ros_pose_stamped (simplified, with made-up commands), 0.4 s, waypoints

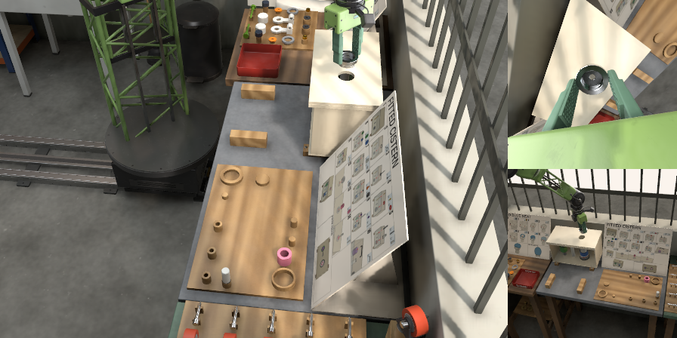R 914 132 1070, 9 0 -100, 4 -100 0, 51. Base. Camera 1701 -682 1819, -58 40 -71, 58 82 -2
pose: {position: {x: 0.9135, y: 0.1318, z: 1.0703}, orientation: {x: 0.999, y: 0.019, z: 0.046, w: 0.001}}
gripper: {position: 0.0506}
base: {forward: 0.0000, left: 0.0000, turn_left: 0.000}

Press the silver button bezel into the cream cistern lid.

pose: {position: {x: 0.9026, y: 0.1477, z: 1.0461}, orientation: {x: 0.999, y: 0.020, z: 0.042, w: -0.001}}
gripper: {position: 0.0392}
base: {forward: -0.0003, left: -0.0001, turn_left: 0.000}
